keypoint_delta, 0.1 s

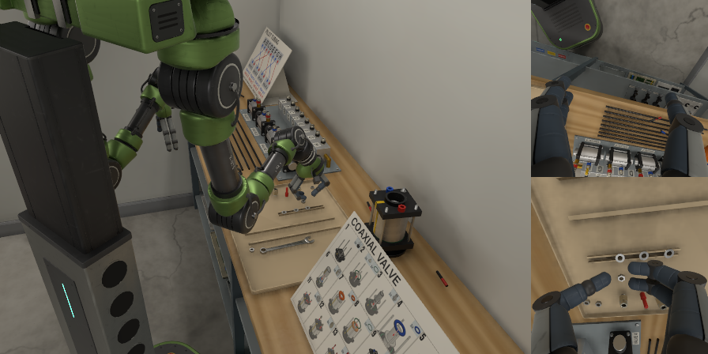R 146 866 1194, 0 100 0, -96 0 -28, 21, tips 0 -19 129, 12 19 131, -12 18 131. L -340 740 1368, 0 100 0, -46 0 89, 126, tips 0 75 145, 12 -74 147, -12 -74 147. Base. Camera 1780, 0 55 83, 100 -1 0

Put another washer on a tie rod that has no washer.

R499506499496499500505499502t500500500i500500500m500500500 L500500500 B500500500
